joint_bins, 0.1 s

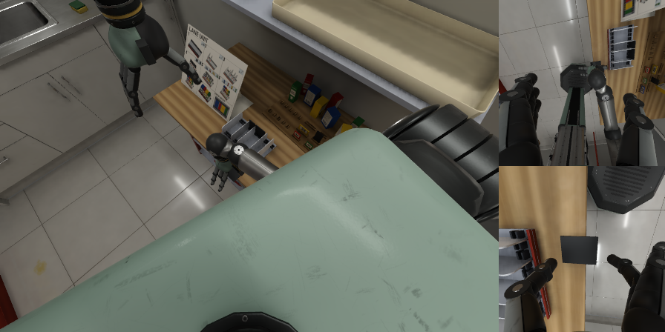R joints 0 4 -21 97 -13 -101 -74, 418 -133 55, -4 -13 -99, -31 94 -11, 78, tips 0 -48 145, 23 102 130, 0 47 146, -23 102 129. L joints 130 3 -110 92 -71 40 -91, 484 -39 503, 0 0 -100, 0 -100 0, 126, tips 0 76 145, 23 -74 147, 0 -74 147, -23 -74 147. Torso joints 917. Base. Head -31 66. Camera 105 -32 820, 35 -21 -91, -52 -86 0

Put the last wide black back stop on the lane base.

136 138 105 127 129 128 144 141 128 131 128 128 128 128 128 125 128 128 128 128 128 128 128 128 128 128 128 255 128 128 128 128 128 128 128 128 128 128 128 128 128 128 128 128 128 128
